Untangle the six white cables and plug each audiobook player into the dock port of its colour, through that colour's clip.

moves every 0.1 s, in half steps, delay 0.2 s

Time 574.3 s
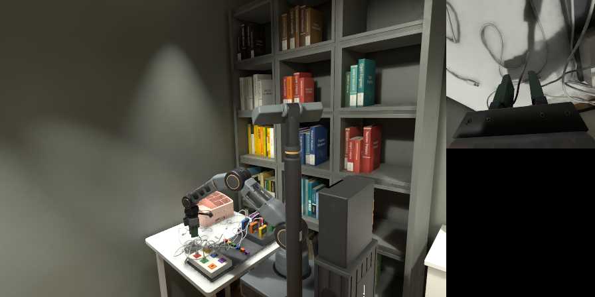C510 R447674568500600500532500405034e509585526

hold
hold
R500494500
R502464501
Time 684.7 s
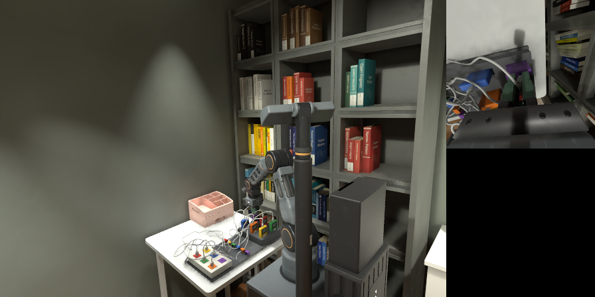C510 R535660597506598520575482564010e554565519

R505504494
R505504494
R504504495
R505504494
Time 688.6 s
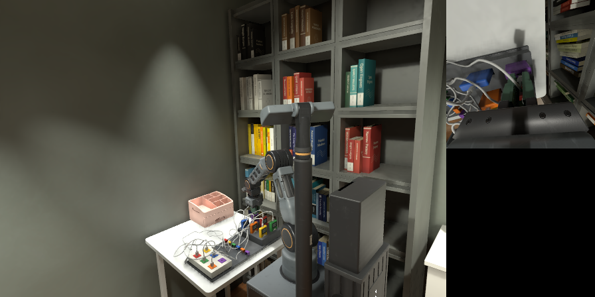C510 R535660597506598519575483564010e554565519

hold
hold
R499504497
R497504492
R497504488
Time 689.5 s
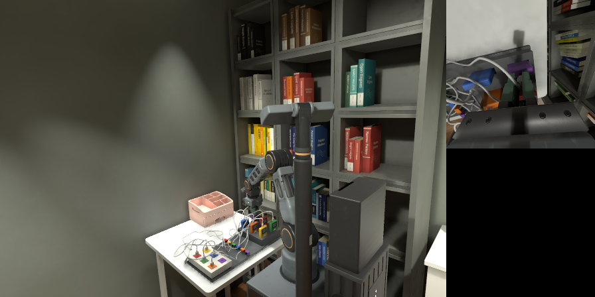C510 R534660596506598520575482564010e554565518

R504504502485500517500
R504504502490500511500
R504504502
R504506502
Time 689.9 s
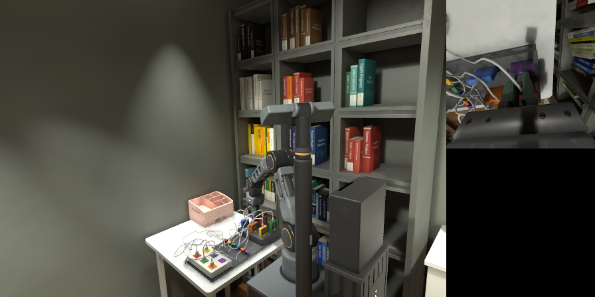C510 R534660596495599510576498565010e555566521

R505506504
hold
hold
hold
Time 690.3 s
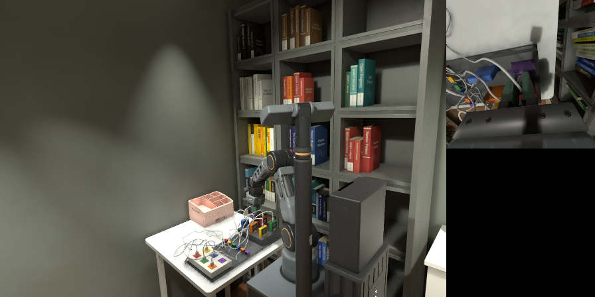C510 R535660596493599508576500565010e556566522

R504504495
R506504492
R500504491
R492504494
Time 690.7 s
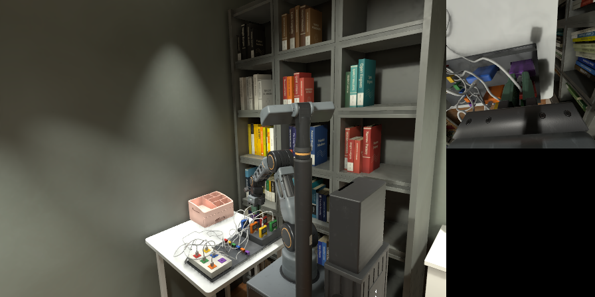C510 R535660596493599508576500565010e556566521

R488504501
R490504508
R495502511
R501504512
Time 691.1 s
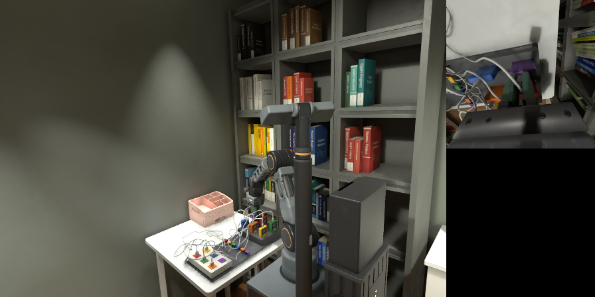C510 R534660596493599508576500565010e556566521

R508504510
R513504506
R512504499
R512504492
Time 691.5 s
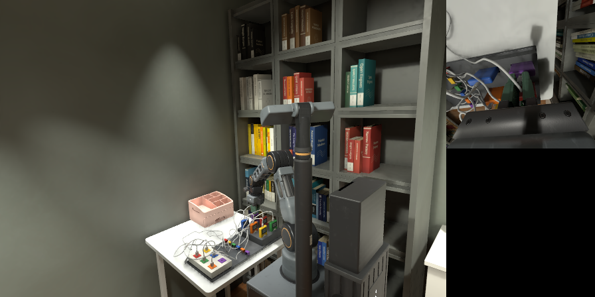C510 R535660598493599508576500565010e555567523

R507504490
R501502489
R494502495
R492504503
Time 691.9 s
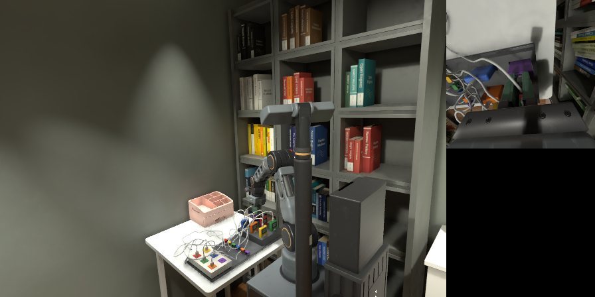C510 R536660596493599508576500565010e556566522

R493504506
hold
hold
hold
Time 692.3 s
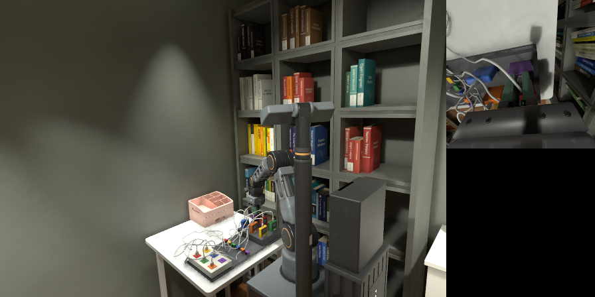C510 R535660597493599508576500565010e556566522

R500508500
R500512500
R500516500
R501518498
hold
R501512498
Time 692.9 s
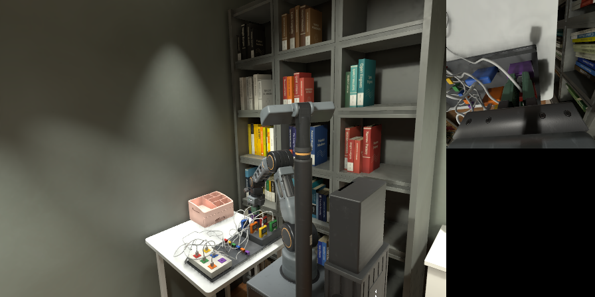C510 R535661597493599509576500565010e556567522

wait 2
R500506500
R500498500
R500492500
R500486500
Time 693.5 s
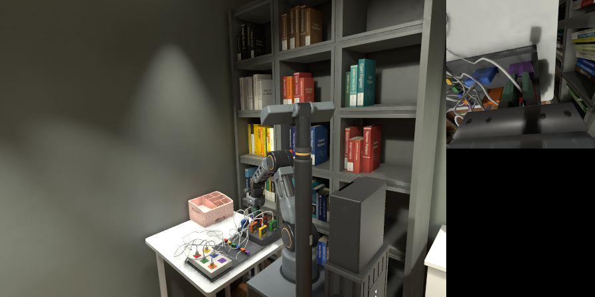C510 R535662597493599509576500565010e556567523

R500488500
hold
hold
R500506500
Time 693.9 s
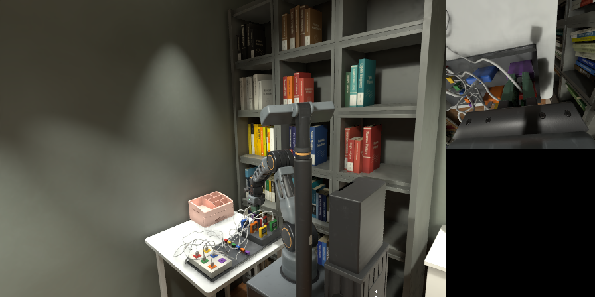C510 R535660597493599508576500565010e556566522

R500512500
R500510500
hold
hold
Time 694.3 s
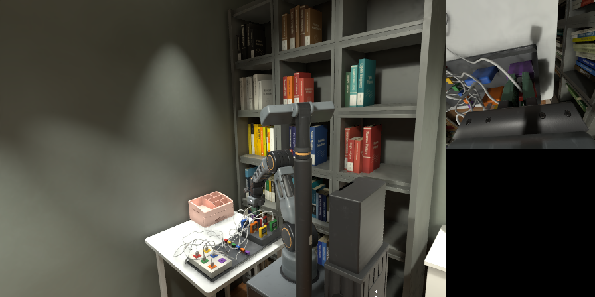C510 R535661597493599508576500565010e556567522

hold
R500500500500502500518
hold
R500500500500500500500
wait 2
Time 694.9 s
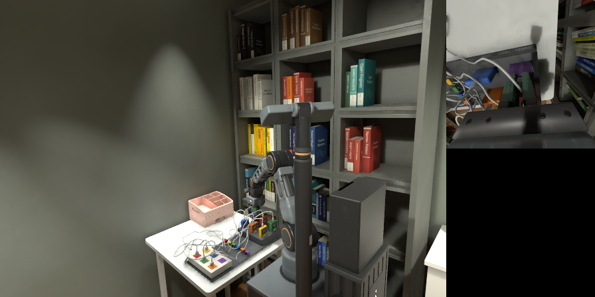C510 R535662597493599508577500564010e556567523

hold
hold
hold
hold
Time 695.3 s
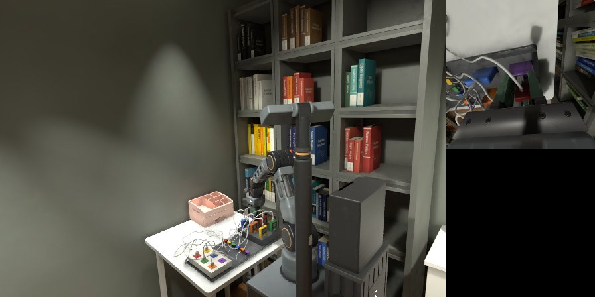C510 R535662597493599508576500565028e556567523

hold
R500474500
R500446500
R500430500
R497432501
R488432503
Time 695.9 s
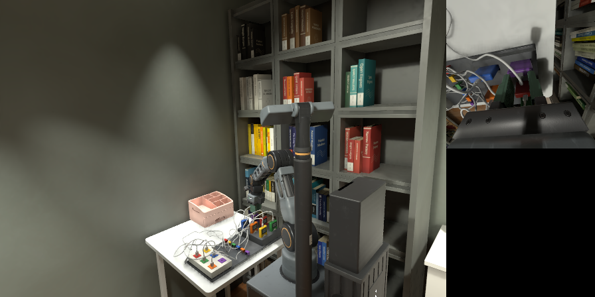C510 R535656597493599508576500565028e556566520

R477428502
R468426503
R468432503
R479456501
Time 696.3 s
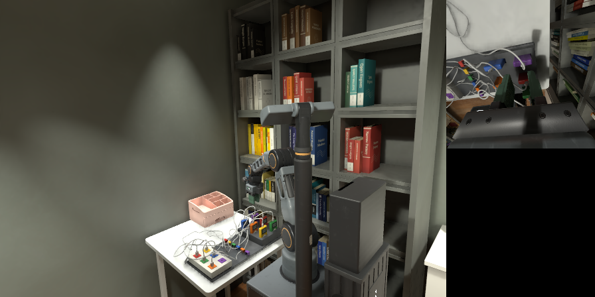C510 R533642597493599508576500565028e557563515

hold
hold
hold
R500500500
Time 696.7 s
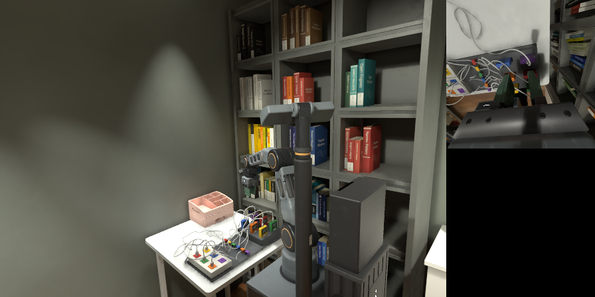C510 R528632597493599508576500565028e556563514

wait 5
B496500500
B488500500
B481500500
B482500500
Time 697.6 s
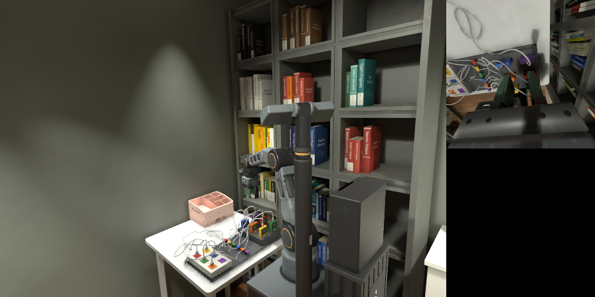C510 R528632597493599508576500565028e556563514

hold
hold
hold
hold
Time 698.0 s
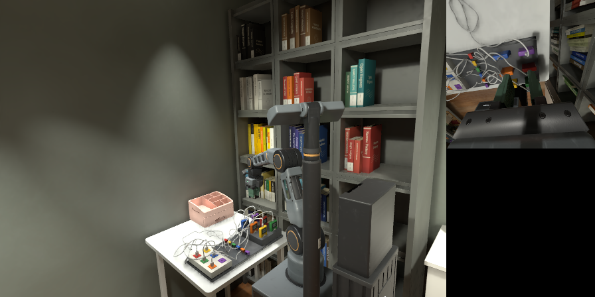C510 R533632592493599508576500565028e560563509

hold
hold
R452510500500500500492
R402520498498500499500
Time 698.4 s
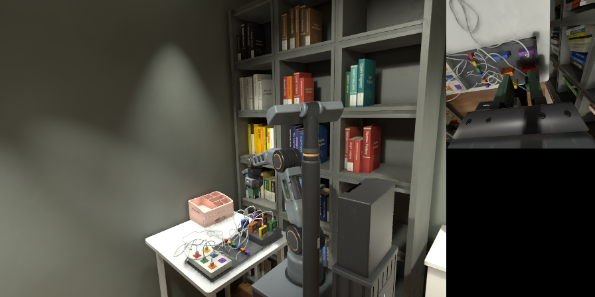C510 R533632592493599508576500565028e560563509

R375526499497500497500
R378526496497502497500
R378526496496502498500
R377526498
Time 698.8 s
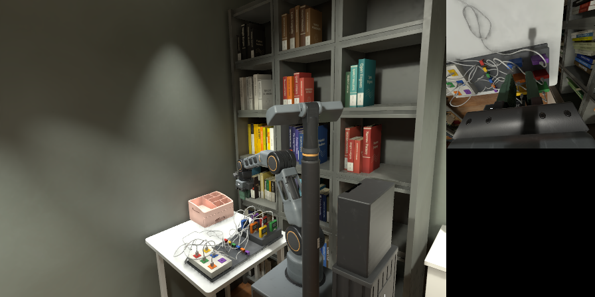C510 R517635592494600507576500565020e554566513

R377526498496500498500
R380526497496502498500
R389540497496502498500
R406554498496502498500
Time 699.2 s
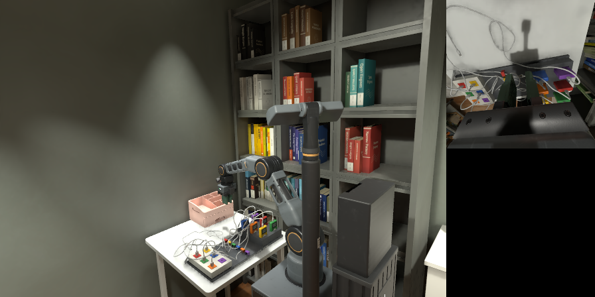C510 R492641591496600505577500564020e541574520

R430576498496500498500
R450596499496500498500
R465610499496500498500
R473612501496502498500
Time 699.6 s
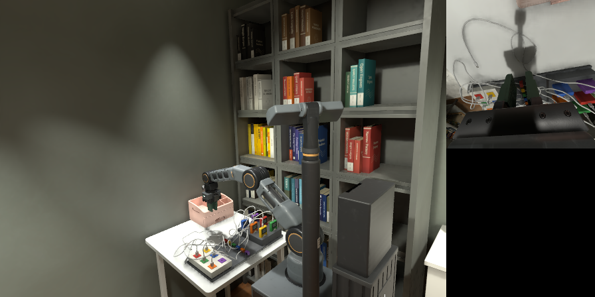C510 R472651590499600502578500563020e528587527

R480594500
R485572500
R491540500
R497516501
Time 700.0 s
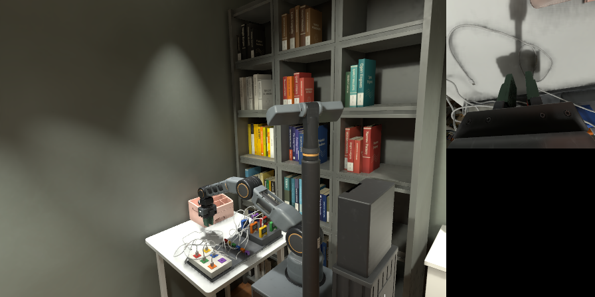C510 R466673590500600499578500562020e521599531

hold
hold
hold
R504528502
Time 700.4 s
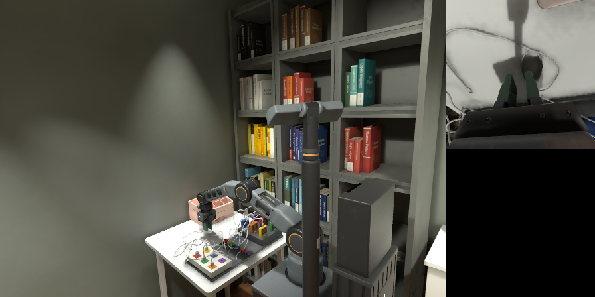C510 R464679590500600500578500562020e520602532

R506554505
R506556505
R501536503
R501516498
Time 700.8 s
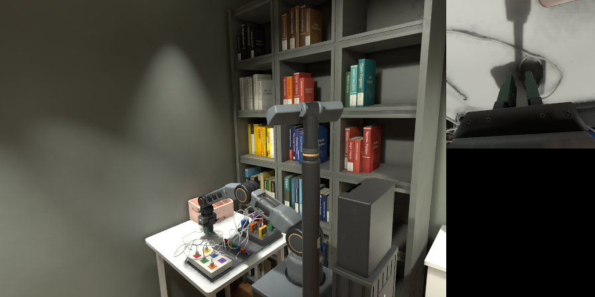C510 R465686591500600499578500562020e520604533

hold
R500502500500500500494
hold
hold
hold
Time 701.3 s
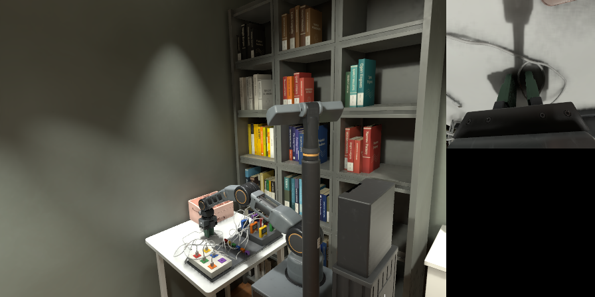C510 R465689591500600500578500562020e519607534

hold
R500502500500500500495
hold
R500502500500500500497
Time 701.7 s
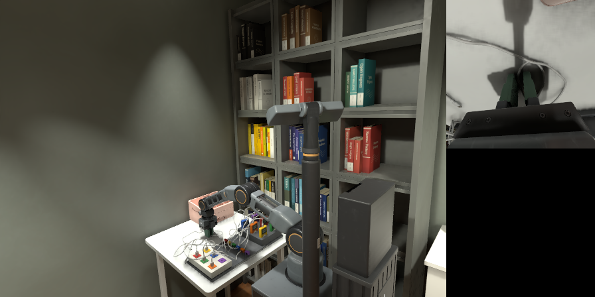C510 R465689591500600500578500562010e519607534

hold
R500502500500500500497
hold
hold
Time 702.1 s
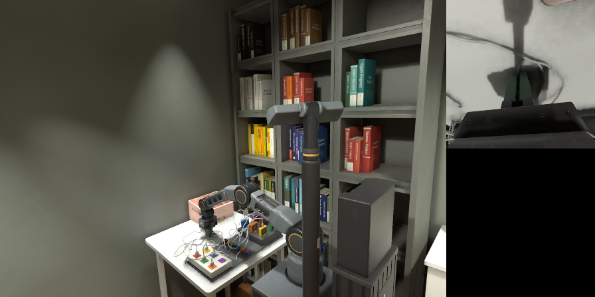C510 R465689591500600500578500562002e519607534

R500502500500500500504
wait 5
R506466507
R509430513
R514406517500502500500
R517410517500504500500
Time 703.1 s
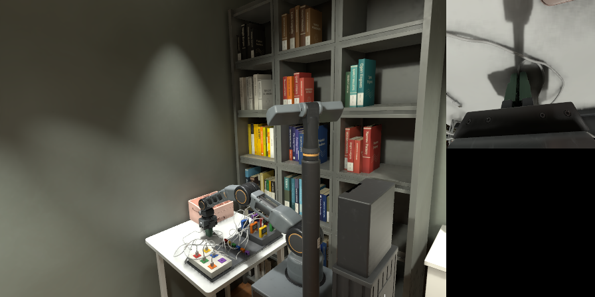C510 R466687591500600500578500562003e520606534

R522410515500512500500
R528410511500518500500
R532412506500522500500
R535416505501524498500
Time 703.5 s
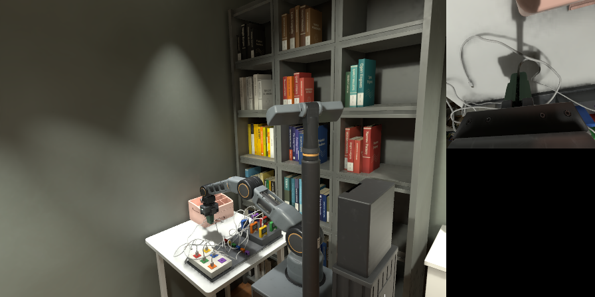C510 R470666595500600500582500558003e525596532

R537414506501524498500
R535414505498524499500
R534414503500524500500
R533416500500524500500
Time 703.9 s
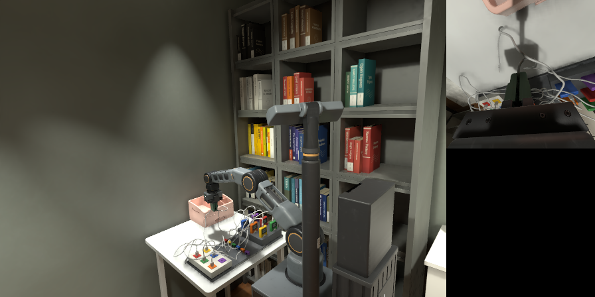C510 R476650596500600500589500545003e529590530

R530418487500524500500
R529418480498524499500
R528416473500524500500
R527418471500524500500
